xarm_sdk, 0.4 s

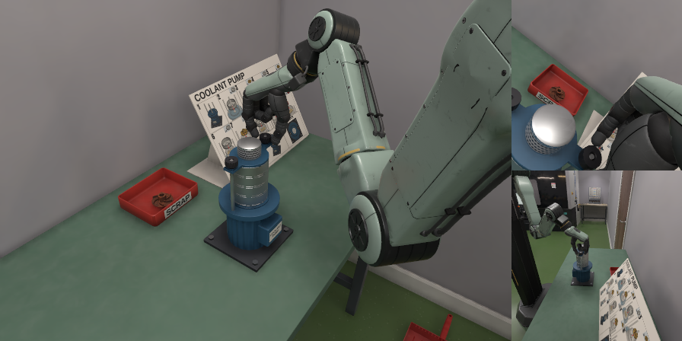R 524 -246 265, 0 0 -100, 100 8 0, 19, tips 18 29 149, 20 82 150, 8 52 90, -14 49 80. Camera 85 327 678, 51 -63 -58, -77 -63 1
arm.set_servo_cartesian([523.9, -245.6, 265.1, -180.0, 0.2, 94.3])
arm.set_gripper_position(138)
arm.move_thumb(18.1, 29.2, 148.7)
arm.move_index(20.2, 81.5, 150.0)
arm.move_middle(8.0, 52.5, 89.9)
arm.move_ring(-13.8, 48.8, 80.0)

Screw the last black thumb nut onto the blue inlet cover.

arm.set_servo_cartesian([520.7, -245.0, 266.6, -180.2, 0.0, 116.4])
arm.set_gripper_position(132)
arm.move_thumb(19.5, 30.4, 148.6)
arm.move_index(20.0, 81.5, 150.1)
arm.move_ring(-13.8, 48.7, 80.1)
